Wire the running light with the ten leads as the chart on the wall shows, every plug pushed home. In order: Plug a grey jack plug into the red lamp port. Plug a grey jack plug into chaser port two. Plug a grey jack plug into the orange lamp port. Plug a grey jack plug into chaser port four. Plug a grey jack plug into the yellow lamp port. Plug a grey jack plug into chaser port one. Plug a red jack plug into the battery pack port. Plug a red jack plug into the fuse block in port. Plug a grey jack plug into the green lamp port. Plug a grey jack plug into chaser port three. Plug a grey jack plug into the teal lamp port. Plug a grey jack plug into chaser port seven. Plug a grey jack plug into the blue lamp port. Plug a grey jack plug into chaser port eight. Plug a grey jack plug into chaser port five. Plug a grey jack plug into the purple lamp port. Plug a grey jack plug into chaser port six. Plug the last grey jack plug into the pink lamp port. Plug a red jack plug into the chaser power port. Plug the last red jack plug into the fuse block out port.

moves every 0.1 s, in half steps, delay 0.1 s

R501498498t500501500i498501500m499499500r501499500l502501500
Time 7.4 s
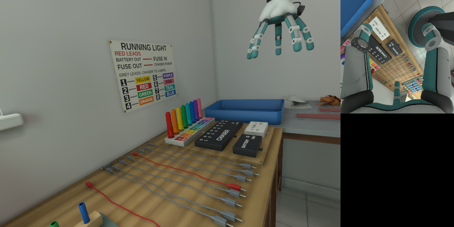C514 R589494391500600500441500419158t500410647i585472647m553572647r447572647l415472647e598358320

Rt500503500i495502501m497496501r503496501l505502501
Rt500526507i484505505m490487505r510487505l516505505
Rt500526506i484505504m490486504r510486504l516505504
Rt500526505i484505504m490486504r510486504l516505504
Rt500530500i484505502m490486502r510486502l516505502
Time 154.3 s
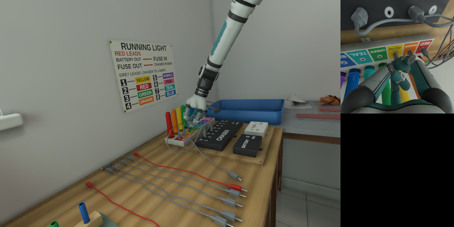C514 R514562432457590502410457503019t500529599i510501646m510492618r500490616l492502645e582434371

Ri489499494
R506496497i489501494l510498495
hold
hold
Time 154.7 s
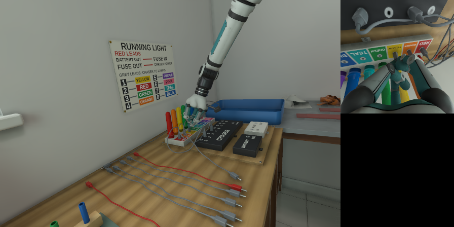C514 R515562432458591502409458503019t500528599i509500646m511492618r500490616l492501646e582433371

Ri506498501l493498501
hold
Ri506498501
Ri506497500l494497500
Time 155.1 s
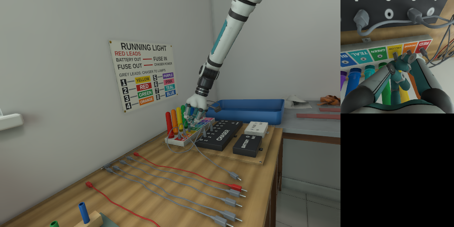C514 R515562432458591502409458503019t500529599i514498646m511492618r500490616l486499647e582433371

Ri506497500r509498488l494496500
Ri505497500
Rl497497500
Ri501498500
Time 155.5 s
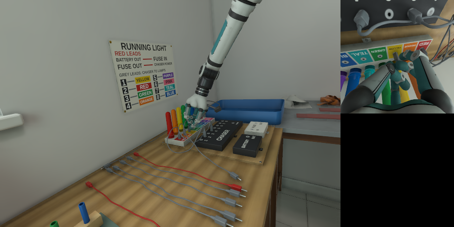C514 R515562432458591502409458503019t500529599i519495646m511492618r500490616l481495647e582433371

Ri500499501
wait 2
R504486497
R509472491497502501500
R517452473484508496500
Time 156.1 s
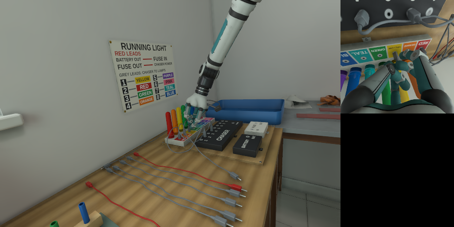C514 R515560432458591502409458503019t500529599i520494647m511492618r500490616l481494646e582433370

R524440452471514491500
R527444433458520484500
R528458420452524479500
R526472411451526473500
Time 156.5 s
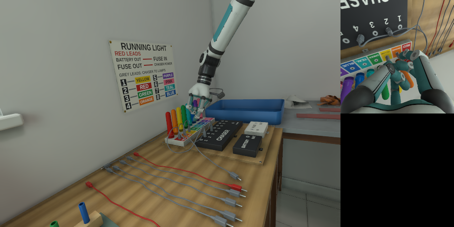C514 R520549420464592485408468523019t500529599i520494647m511492618r500489616l481494646e586426366

R524482406454528468500
R523492403458528461500
R521498402461528458500
R519506403466528454500
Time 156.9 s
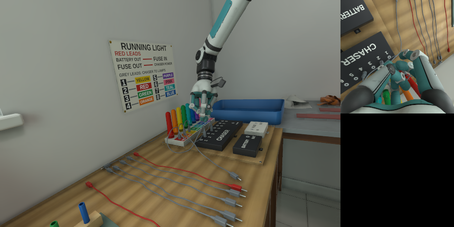C514 R526546400481590462412502547019t500529598i520494647m511492618r500489616l481494646e585423362

R519514403470528451500
R518522405476526448500
R517530407481526447500
R515540410486524447500
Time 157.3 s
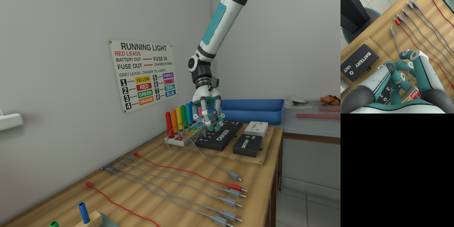C514 R530550379504584446431542560019t500529599i520494647m511492618r500489616l481494646e579425360

R513548414490522447500
R511560426495520451500
R510568440497516460500
R508564461500510475500
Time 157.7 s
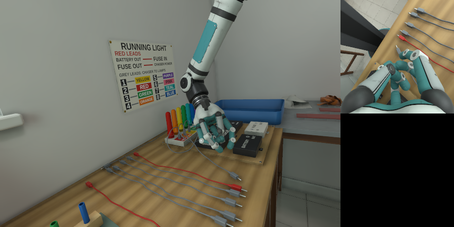C514 R533563360526574438465567566019t500529598i520494647m511492618r500489616l481494646e565437359

R504554480
R504532493500500500500
R504514497
R502504501
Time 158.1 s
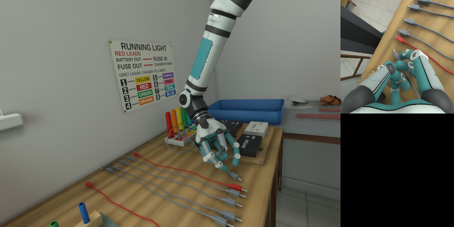C514 R533571357529573438469568566019t500529599i520494647m511492618r500489616l481494646e562442360

hold
hold
hold
hold
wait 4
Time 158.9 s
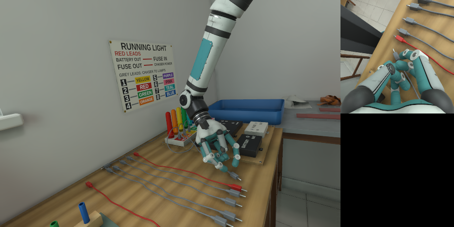C514 R533572357528573438469568566019t500529599i520494647m511492618r500489616l481494646e562442360

R505504498
R507512495
R509520491
R509522491501500498500
R507514492
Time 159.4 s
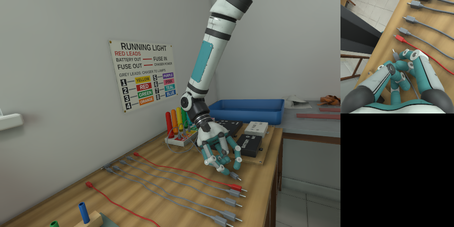C514 R535575356529573438469568566019t500529598i520494647m511492618r500489616l481494646e560444360

R505506496
hold
hold
Ri499501499
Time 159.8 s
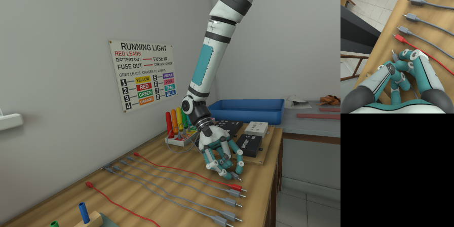C514 R535576355529573438470568566019t500529599i520493647m511492618r500489616l481494646e560444360

hold
Ri499501498
Ri500501499
Ri494503500
Ri488504494l504501500
Ri493502498l511503496
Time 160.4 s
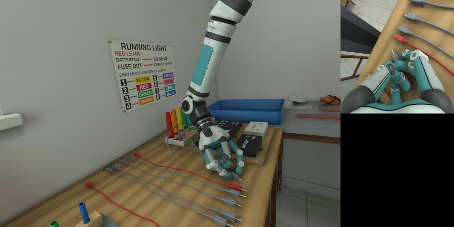C514 R535576355529573438470568566019t500529598i517494646m511492618r500489616l481494646e560445360

Ri492503498l513504494
Ri489504493l506502500
Ri487504491l513505492
hold
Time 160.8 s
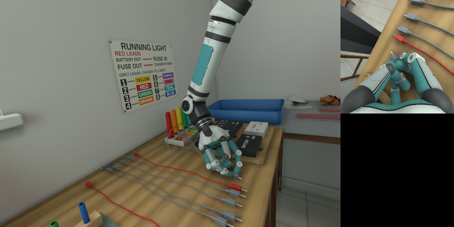C514 R535576355529573438470568566019t500529599i509499642m511492618r500489616l486495646e560444360

Ri490500494
hold
hold
R502488501499498506500
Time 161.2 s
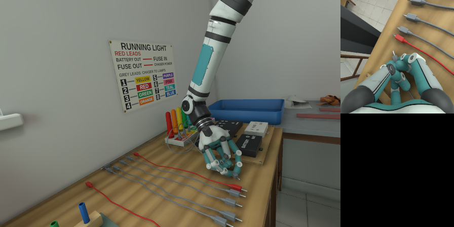C514 R535576355529573438470568566019t500529598i509499642m511492618r500489616l487496645e560444360

R503472504498496512500i491499495l513505492
R500446513496488528500
R496424523496480541500
R485414533499476552500
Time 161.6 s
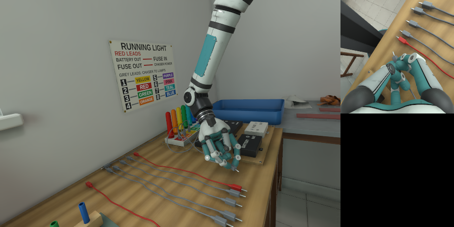C514 R534569357522576438456564563019t500529599i509499642m511492618r500489616l487498645e564439360

R469416536501472557500
R456424540505468557500
R445436543510466558500
R437450545514466558500
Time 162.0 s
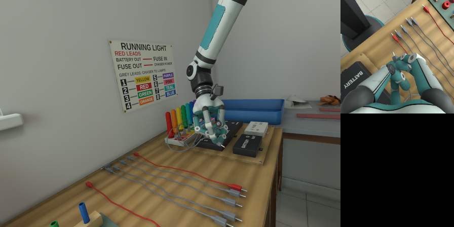C514 R524550366499583444418531548019t500529598i509499642m511492618r500489616l487498645e576424355

R436462547519464558500
R437476552526460557500
R443488558533458557500
R460506565539456553500
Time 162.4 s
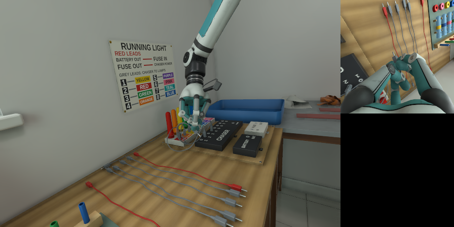C514 R510545378478587456403487522019t500529599i509499642m511492618r500489616l487498645e578422354

R482520570545456547500
R513534573544460540500
R539544571544462533500
R558548566541468525500
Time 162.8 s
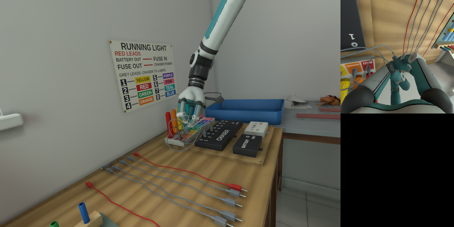C514 R509551392463589473410459488019t500529599i509499642m511492618r500489616l487498645e580422356

R565544556536474517500
R559534541528480511500
R546526528522484505500
R526514514514492503500
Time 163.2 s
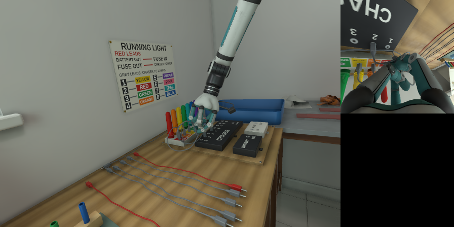C514 R521559404456589486420455462019t500529598i509499642m511492618r500489616l487498645e585423361

R513506505
hold
hold
hold
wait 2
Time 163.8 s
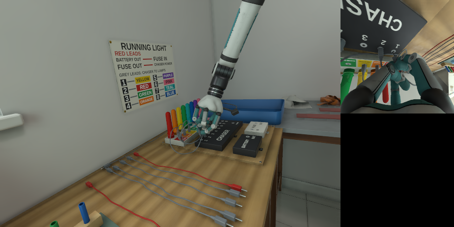C514 R523561405456589489421456458019t500529598i509499642m511492618r500489616l487498645e586423362

R496496498
R494494494
R492498493
R494502494
R497506496
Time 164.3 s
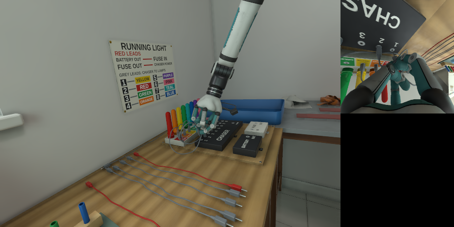C514 R521561404456589489421456458019t500529599i509499642m511492618r500489616l487498645e585423362

R498508499
R494506503
R489500508
R485498510
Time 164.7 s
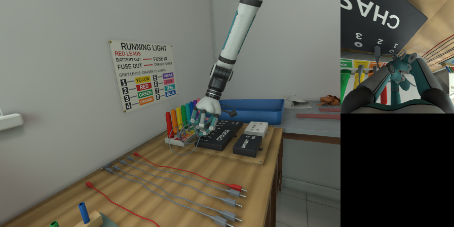C514 R520562404456589489421456458019t500529598i509499642m511492618r500489616l487498645e584424363

R485498510
R485498510
R486498508
R493498505
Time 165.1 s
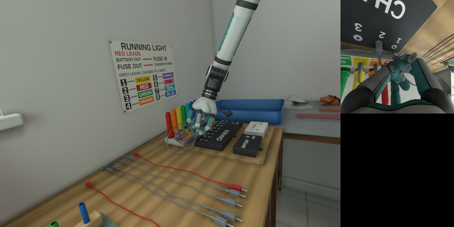C514 R517562407456589489421456458019t500529598i509499642m511492618r500489616l487498645e582426364

R500498500
R517494493
R532492488
R537490486
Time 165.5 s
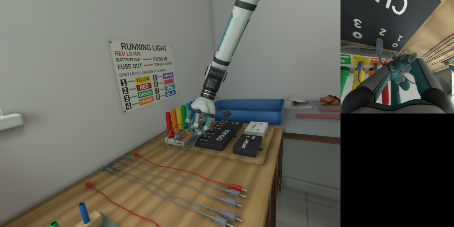C514 R518562406456589489421456458019t500529599i509499642m511492618r500489616l487499645e584425363

R534492487
R521494491
hold
hold
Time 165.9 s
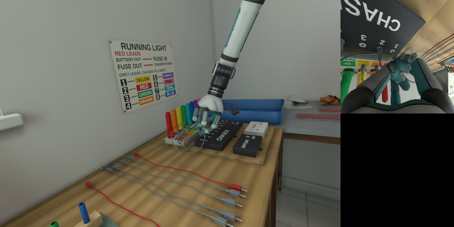C514 R523560404456589489421455458019t500529598i509499642m511492618r500489616l487499645e586422362

hold
hold
hold
hold
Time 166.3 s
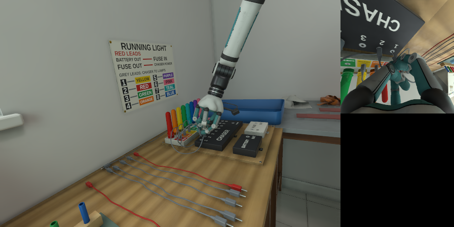C514 R523561404456589489421456458019t500529599i509499642m511492618r500489616l487499645e586422362

R498500504490498497500
R496502507482498495500
R496504507487500495500
R496504503
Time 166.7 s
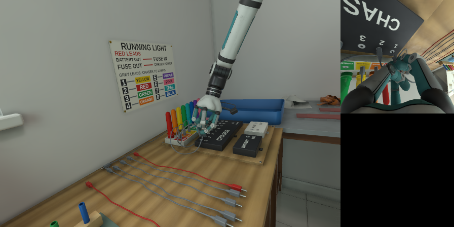C514 R523561405458589482420454461019t500529598i509499642m511492618r500489616l487499645e585425364

R496502498
R496502500
R496504500
R496504500
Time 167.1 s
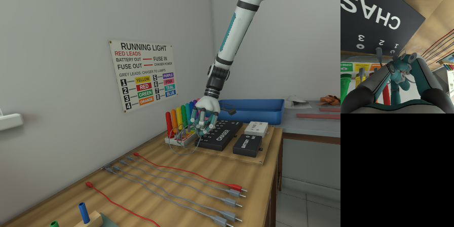C514 R521562405459589481420455461019t500529599i509499642m511492618r500489616l487499645e584426365

R502502501
R508500502
R512502502
R514502503
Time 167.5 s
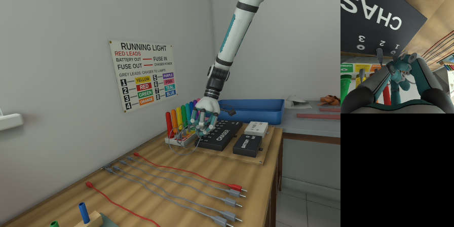C514 R522563405459589481420455461019t500529598i509499642m511492618r500489616l487499645e584427366

R514502503
R511502501
R506502501
hold
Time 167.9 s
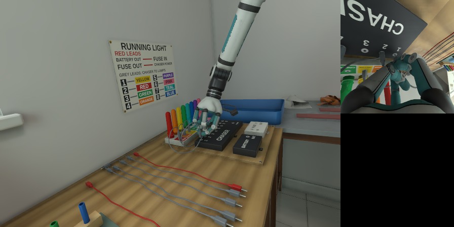C514 R524563406458589481420454461019t500529599i509500642m511492618r500489616l487500644e585427366

hold
hold
R503504499
R503508499
R502510501
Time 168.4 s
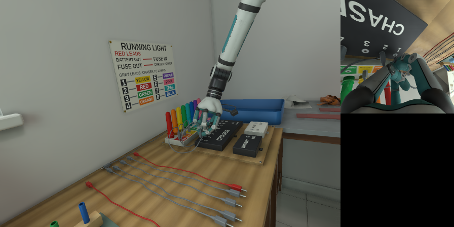C514 R524564406458589481420454461019t500529598i509500642m511492618r500489616l487501644e585427366

R500510500
R500510500
R503508499
hold
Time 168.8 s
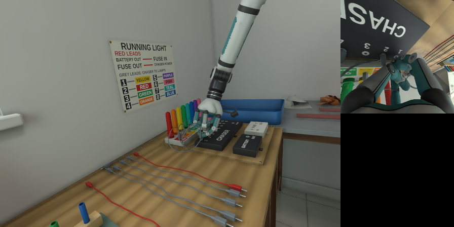C514 R524565406458589481420454461019t500529598i509500641m511492618r500489616l487502644e585428367

R501506498
hold
hold
hold
Ri506498501l495498500
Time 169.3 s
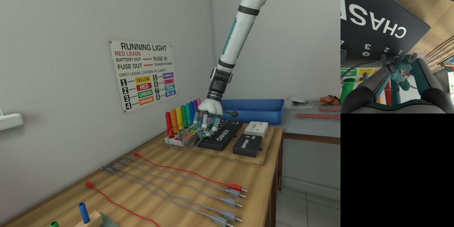C514 R524565406458589481420454461019t500529598i509500641m511492618r500489616l487503643e585428367

Ri506498500l494498500
Ri506498500l494498500
Ri506498500l494497500
Ri508496503l494495502
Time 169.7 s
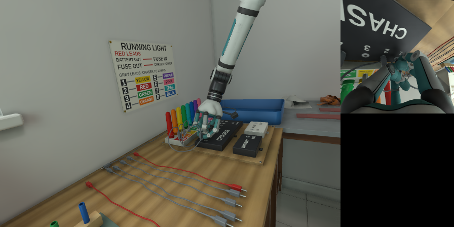C514 R524566406459589481420455461019t500529598i514498641m511492618r500489616l482501643e584428368

Ri505496504l497494503
Ri501498503l500495503
Ri499499503l502497502
Ri499500502
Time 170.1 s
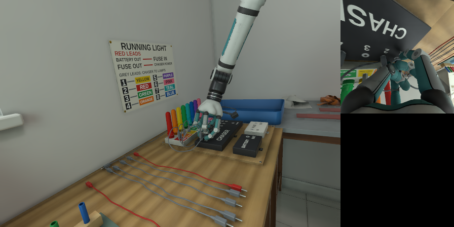C514 R524566406459589481420455461019t500529598i520494645m511492618r500489616l478495646e584428368

hold
Rl501500500
hold
R501498498501500498500
R499494497505498491500
R496490498509494484500
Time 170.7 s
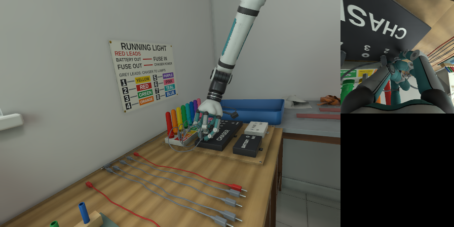C514 R524566406460590482419456461019t500529599i519494647m511492618r500489616l480494646e584428367

R493484496514492474500
R489480494518490467500
R487478495520490463500
R489480496520490463500
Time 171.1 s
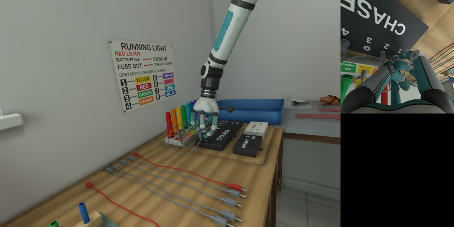C514 R523563406480597490415477452019t500529598i519494647m511492618r500489616l480494646e579425360

R492484498516492470500
R496490498511494479500
R500494500506498489500
R500496500502500496500
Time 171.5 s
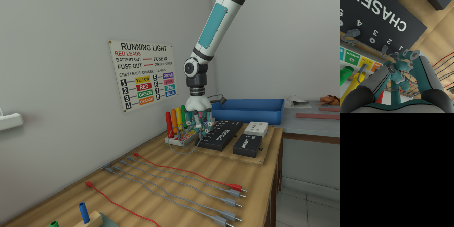C514 R522561405498600499416498446019t500529598i519494647m511492618r500489616l480494646e575426357

R503498499
hold
hold
hold
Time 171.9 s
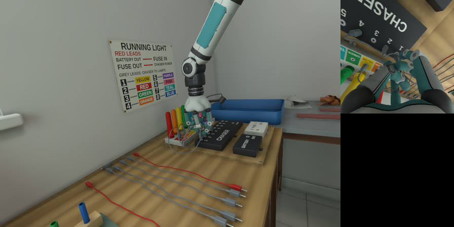C514 R522560406500600500416500446019t500529598i519494647m511492618r500489616l480494646e575426356

Ri493502500l507502500
hold
Ri492502499l507502500
Ri490503496l509503497
Ri489503495l510503496
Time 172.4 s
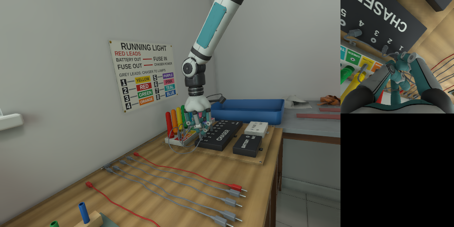C514 R522561406500600500416500446019t500529599i512496647m511492618r500489616l487496647e575426356

Ri489503495l511503495
Ri489503494l511503495
Ri488503493l511502494
hold
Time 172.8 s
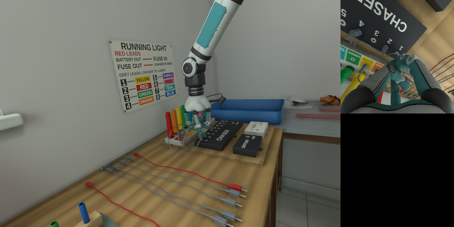C514 R522560406500600500416500446019t500529598i509498646m511492618r500489616l491498646e575426356

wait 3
R501500498
hold
R501500498
hold
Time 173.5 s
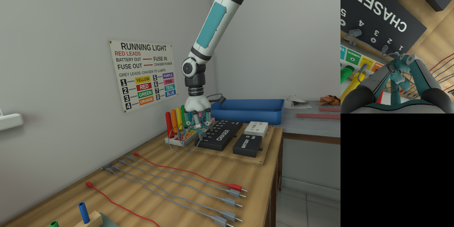C514 R522560405500600500416500446019t500529599i509498646m511492618r500489616l491498646e575426356

hold
hold
R499504497
R499508497
R501512498
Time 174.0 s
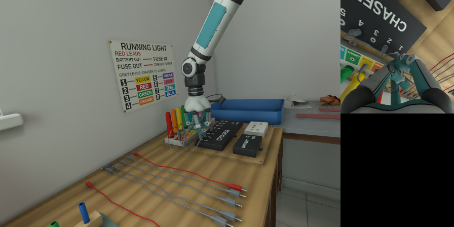C514 R521561405500600500416500446019t500529598i509498646m511492618r500489616l491498646e575426356

R504518497
R505522498
R508526498498500499500
R508528498
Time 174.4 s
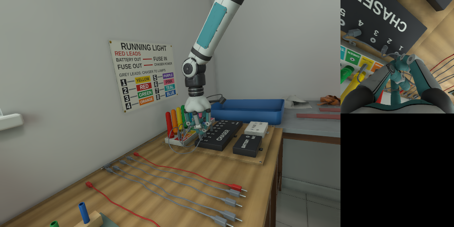C514 R522561405500600501416500446019t500529599i509499645m511492618r500489616l491499645e574426356

R507528495
R506528497
R505524498
R505520498
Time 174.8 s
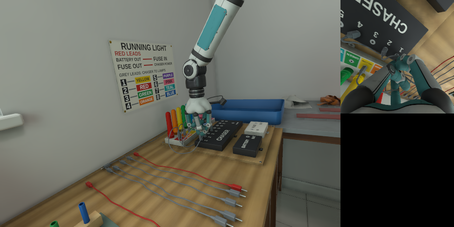C514 R522562405500600500416500446019t500529598i509500644m511492618r500489616l491500645e574427357

hold
hold
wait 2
R505514496
R505508496
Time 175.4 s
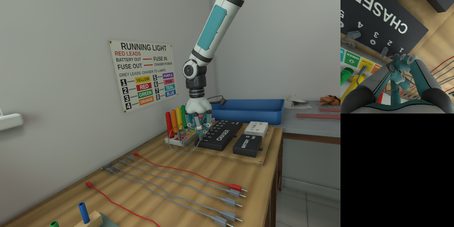C514 R522562406500600500416500446019t500529599i509500644m511492618r500489616l491500645e574427357

R506504497
R506500497
hold
R504500497
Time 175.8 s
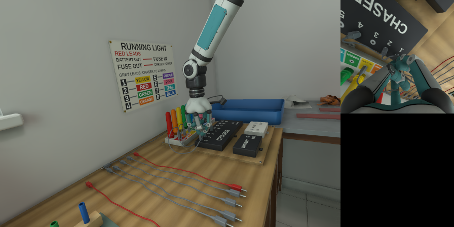C514 R522562405500600500416500446019t500529598i509499645m511492618r500489616l490499645e575426357

hold
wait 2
Ri506498501l493498501
hold
Ri506498501
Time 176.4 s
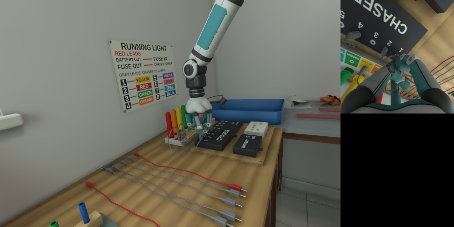C514 R523562405500600500416500446019t500529598i510498645m511492618r500489616l489499645e575426357

Ri507498500l494498500
Ri506498500l494497500
Ri505497500l496497500
Ri503498501l498498501
